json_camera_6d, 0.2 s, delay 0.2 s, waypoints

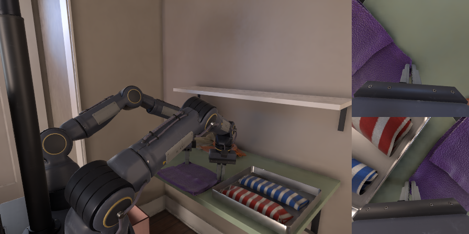R 196 264 984, -5 97 23, -100 -6 6, 6. L 57 229 1144, 0 99 17, 8 -17 98, 5. Base. Camera 489, -1 -98 -22
{"right": {"position": [0.196, 0.264, 0.984], "rotation": [-0.069, 0.223, -0.972, -0.997, -0.061, 0.057], "gripper": 0.006}, "left": {"position": [0.057, 0.229, 1.144], "rotation": [-0.997, -0.012, 0.077, 0.078, -0.171, 0.982], "gripper": 0.005}, "base": [0.000, 0.000, 0.000]}

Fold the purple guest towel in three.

{"right": {"position": [0.190, 0.267, 0.984], "rotation": [-0.072, 0.218, -0.973, -0.996, -0.059, 0.060], "gripper": 0.001}, "left": {"position": [0.056, 0.233, 1.140], "rotation": [-0.997, -0.014, 0.075, 0.076, -0.167, 0.983], "gripper": 0.000}, "base": [0.001, 0.000, 0.000]}
